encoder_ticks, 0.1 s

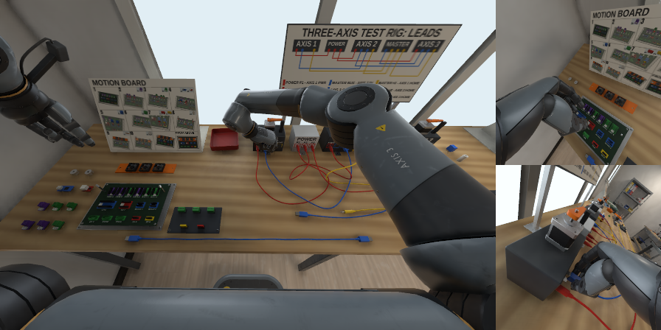R joints 94 19 -105 52 -98 94 -41, 620 -70 50, 10 -5 -99, 6 -100 6, 7, tips 15 34 124, 24 57 124, 6 58 125, -14 43 56. L joints 117 121 -102 117 -95 93 -98, 420 401 284, -1 -25 -97, -41 -88 23, 20, tips 16 -28 124, 25 -65 124, 6 -65 124, -13 -41 66. Torso joints 650. Base. Camera 123 1 558, 63 0 -78, 1 -100 0
3114,2264,858,2637,931,3120,1581,7,15,34,124,24,57,124,6,58,125,-14,43,56,3379,3425,892,3382,970,3109,938,20,16,-28,124,25,-65,124,6,-65,124,-13,-41,66,650,0,0,2048

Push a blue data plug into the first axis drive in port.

3120,2281,859,2670,932,3122,1598,0,21,62,113,23,45,119,6,43,118,-14,43,56,3380,3428,893,3384,970,3110,938,20,16,-28,124,25,-65,124,6,-65,124,-13,-41,66,650,0,0,2049
